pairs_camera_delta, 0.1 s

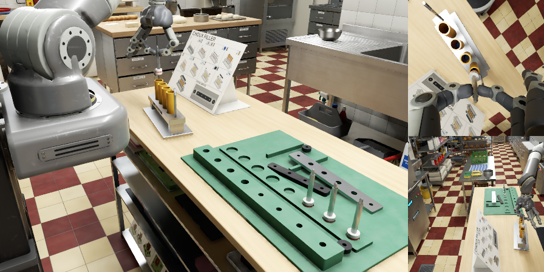R -173 -300 1295, -5 90 43, -97 -15 18, 5, tips 0 -17 157, 30 100 175, 0 12 160, -30 103 173. Base. Camera 1375, 0 -90 -44

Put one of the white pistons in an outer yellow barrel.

position x=-2 y=+11 z=+9 rotation rx=+0.5 ry=-0.2 rz=-0.1 grip=-5 thumb thumb_x=+0 thumb_y=+10 thumb_z=-5 index index_x=+0 index_y=+0 index_z=+0 middle middle_x=+0 middle_y=-17 middle_z=-10 ring ring_x=+0 ring_y=+6 ring_z=-4 | base forward=+0 left=+0 turn_left=+0.0
